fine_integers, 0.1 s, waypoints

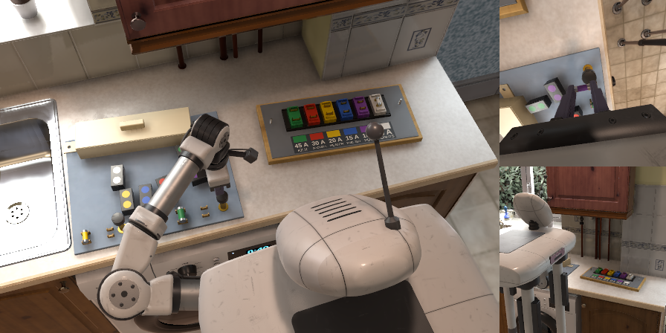R 569 97 108, 1 -1 -100, -100 7 -1, 27. Base. Camera -58 200 1252, 49 -14 -86, -30 -95 -1
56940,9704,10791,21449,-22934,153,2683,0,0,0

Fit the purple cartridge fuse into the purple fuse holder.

59462,2345,10833,21305,-22988,135,2258,3,0,1
